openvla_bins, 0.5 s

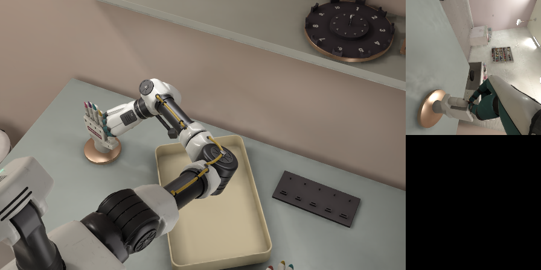R -275 -18 1705, -54 11 84, -70 50 -51, 0, tips 12 41 123, 16 56 126, 6 45 63, -10 42 56, -23 42 51. Base. Camera 2290, -1 -63 -78

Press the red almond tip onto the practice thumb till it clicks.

128 127 126 128 128 128 9 130 124 129 127 130 128 128 127 137 128 127 135 129 126 134 128 128 128
